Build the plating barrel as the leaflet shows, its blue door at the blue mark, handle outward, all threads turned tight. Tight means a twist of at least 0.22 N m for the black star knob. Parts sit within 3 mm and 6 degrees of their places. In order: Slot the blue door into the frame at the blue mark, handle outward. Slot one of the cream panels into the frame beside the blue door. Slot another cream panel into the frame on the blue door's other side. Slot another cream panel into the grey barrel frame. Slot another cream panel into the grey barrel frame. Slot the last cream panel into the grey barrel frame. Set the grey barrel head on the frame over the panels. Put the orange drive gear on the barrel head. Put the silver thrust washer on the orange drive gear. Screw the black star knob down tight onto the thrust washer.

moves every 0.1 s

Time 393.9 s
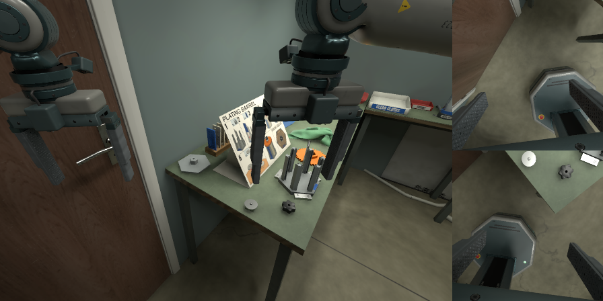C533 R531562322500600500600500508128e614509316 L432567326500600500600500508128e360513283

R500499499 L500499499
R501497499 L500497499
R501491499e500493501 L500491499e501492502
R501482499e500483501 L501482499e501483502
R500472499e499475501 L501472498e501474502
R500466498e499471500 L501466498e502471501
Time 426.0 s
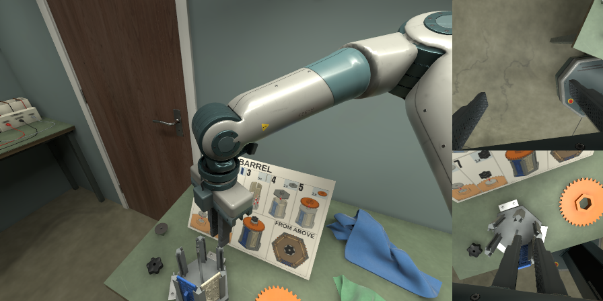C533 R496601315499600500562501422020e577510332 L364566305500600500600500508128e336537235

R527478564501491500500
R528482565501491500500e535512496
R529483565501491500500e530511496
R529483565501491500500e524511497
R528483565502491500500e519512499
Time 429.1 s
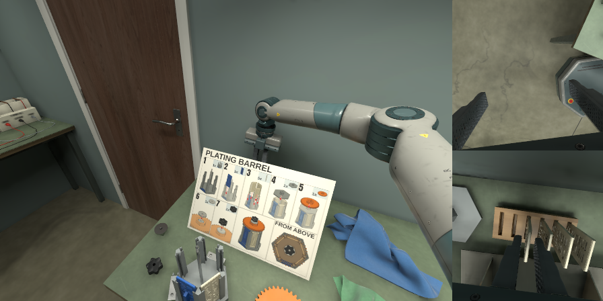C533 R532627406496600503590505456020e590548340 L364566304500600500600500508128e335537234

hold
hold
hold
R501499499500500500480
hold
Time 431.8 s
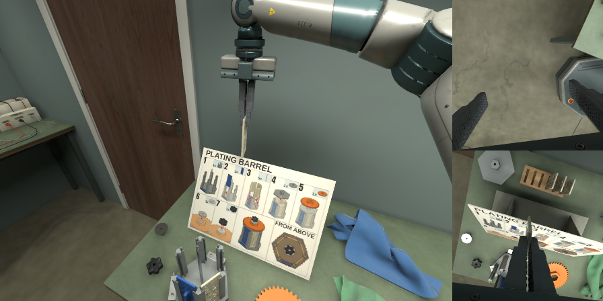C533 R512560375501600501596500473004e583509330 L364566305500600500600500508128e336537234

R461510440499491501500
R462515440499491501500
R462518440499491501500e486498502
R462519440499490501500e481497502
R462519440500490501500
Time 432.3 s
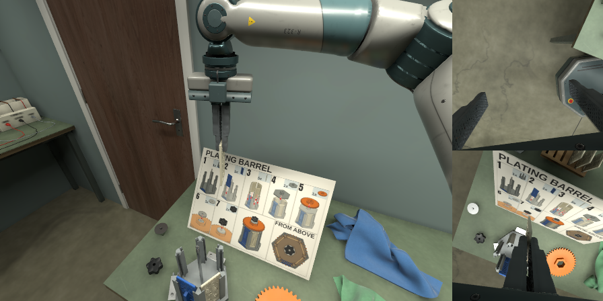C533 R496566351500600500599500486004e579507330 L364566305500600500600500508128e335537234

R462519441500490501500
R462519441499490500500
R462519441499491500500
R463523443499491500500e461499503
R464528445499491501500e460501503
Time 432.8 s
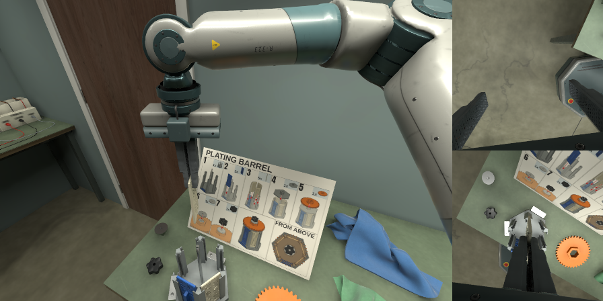C533 R480575327501600501600499500004e566505331 L364566305500600500600500508128e336537235

R468536449499491501500
R472542455499493501500
R481542467500495501500
R489536480
R496523491
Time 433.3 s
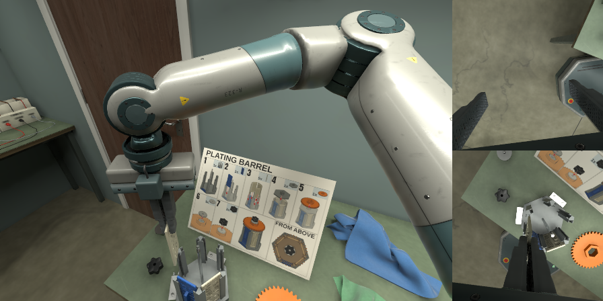C533 R470591313500600500600500508004e553510333 L364566305500600500600500508128e336537235

hold
hold
hold
hold
R501505499
R501510499500499500500
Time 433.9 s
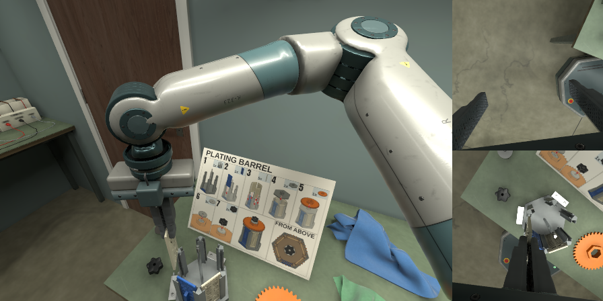C533 R470593313500600500600500508004e552511334 L364566305500600500600500508128e336537235

R501514499
R501515499
R501517498500500500500e495508503
R501521498e494510503
R501530499e493515505
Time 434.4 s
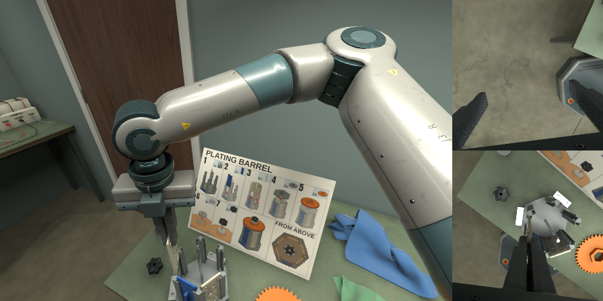C533 R470600312500600500600500509004e550515335 L364566305500600500600500508128e336537235

R501540499
R501547499
R501549499
R502545499
R501538499
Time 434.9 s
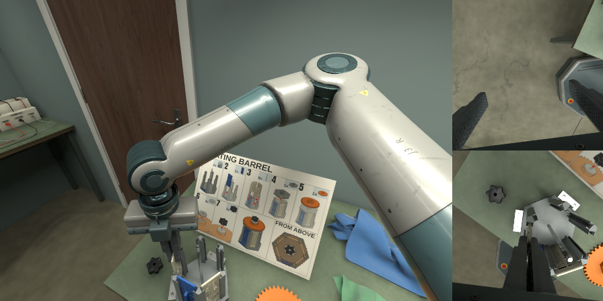C533 R470618312500600500600500509004e547525339 L364566305500600500600500508128e336537235

R501528499
R501520499
R501510499e496505501
hold
hold
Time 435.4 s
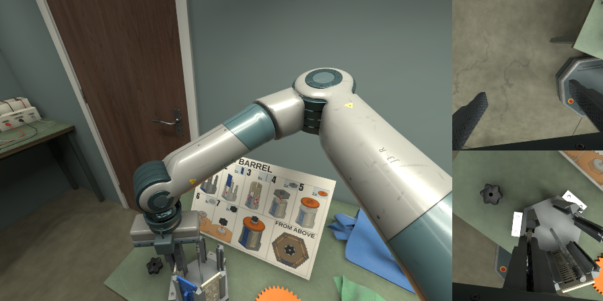C533 R470626312500600500600500509004e545530340 L364566305500600500600500508128e336537235

hold
hold
R501500499500500500516
hold
hold
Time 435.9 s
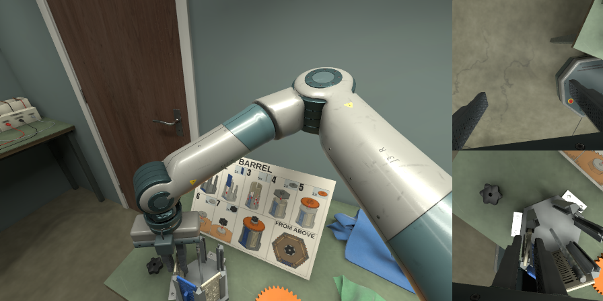C533 R470626312500600500600500509020e545530340 L364566305500600500600500508128e336537235

hold
R501497499
R501489499
R501478500
R503461503
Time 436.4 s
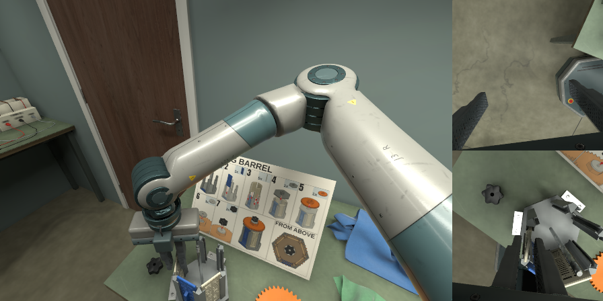C533 R470624312500600500600500509020e546528340 L364566305500600500600500508128e336537235

R507448507500501500500
R514442515500503500500
R522444524500505500500e535472492
R530454535500507500500e543480494
R536465543500508501500e548488495
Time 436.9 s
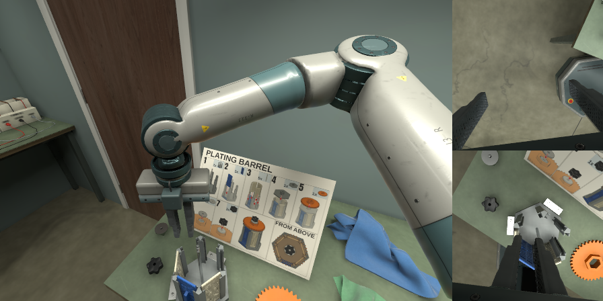C533 R477601322500600500600500503020e557517337 L364566305500600500600500508128e336537235

R540475549500509501500e549495496
R542481551500509501500
R543483552500509500500
R543484552500509500500
R543484553500509500500
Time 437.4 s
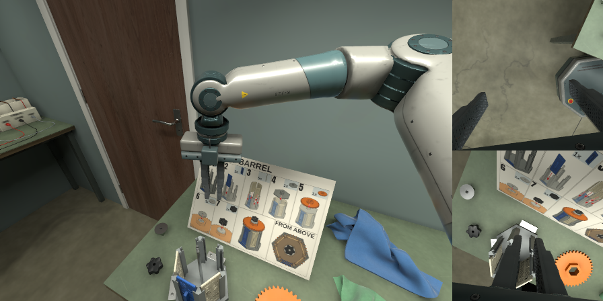C533 R493593343498600500600502490020e577517335 L364566305500600500600500508128e336537235

R543484553501509501500
R543484553501510501500e530504494
R543484552501510501500e526501493
R543484552501510500500
R543486552501509500500
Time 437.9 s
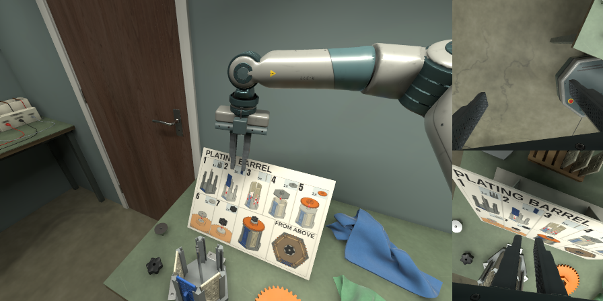C533 R510587365497600500597503477020e591518332 L364566305500600500600500508128e335537234

R543493553501509500500
R543501553501509501500
R542513551501509501500
R541523549501509501500
R538533546501508500500
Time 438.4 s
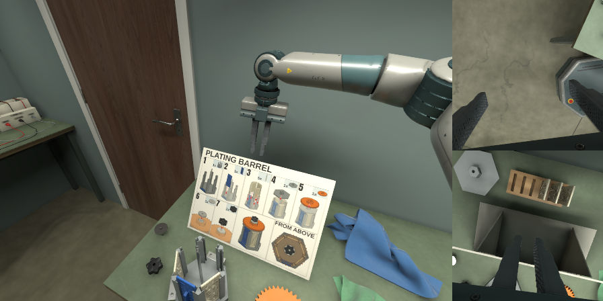C533 R527591387495600501593504465020e596524332 L364566305500600500600500508128e335537234

R535540543501508500500e502525507
R532544540501507500500
R530545536502507500500
R522541526
R514534516501503500500
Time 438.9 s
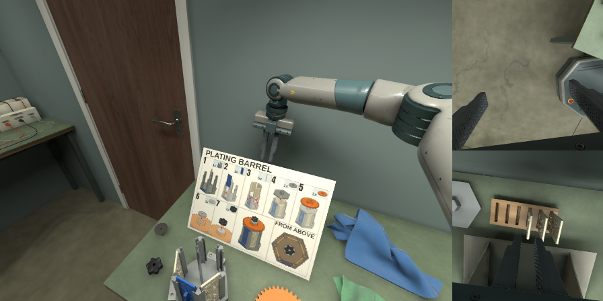C533 R538607401496600501590505457020e597535335 L364566304500600500600500508128e335538234

R506521506
R503511501
hold
hold
hold
hold
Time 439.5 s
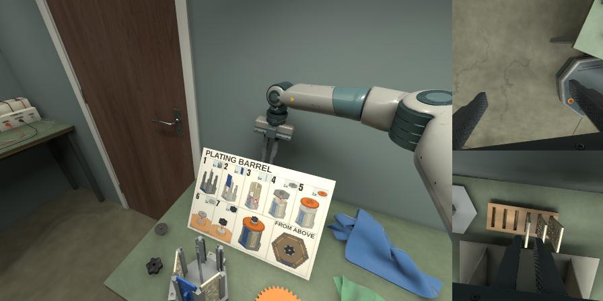C533 R540613403496600502590505456020e597538336 L364566304500600500600500508128e335538234

R501508499
R500517499
R500527499501499500500
R500531500
R500530500
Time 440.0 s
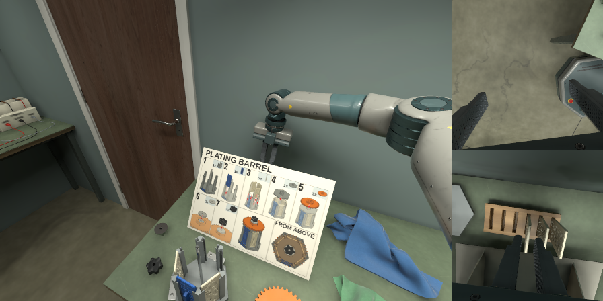C533 R539620403496600502590505457020e598542337 L364566304500600500600500508128e335538234

R500527500
R500519499
R500512499
hold
hold
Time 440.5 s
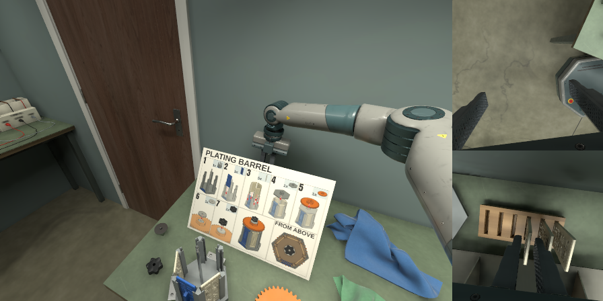C533 R539628403496600503590505457020e597547337 L364566304500600500600500508128e335538234

hold
R501499499500500500480
hold
hold
hold
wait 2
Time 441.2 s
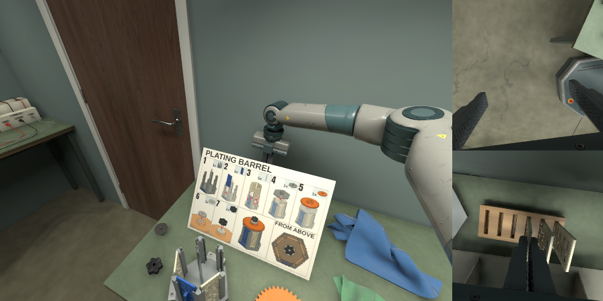C533 R539628403496600503590505457004e597547337 L364566304500600500600500508128e335538234

R502489499
R502478499
R502462498e496478499
R502451498499500499500e493472498
R502440498499500498500e490469498
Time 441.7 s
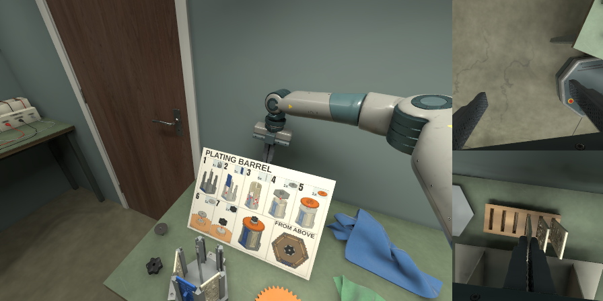C533 R539618403496600502590505457004e597541336 L363566304500600500600500508128e335537234

R501433497498500497500e487467497
R499430494
R497430489499498498500
R494432482499497498500
R491434476499496498500
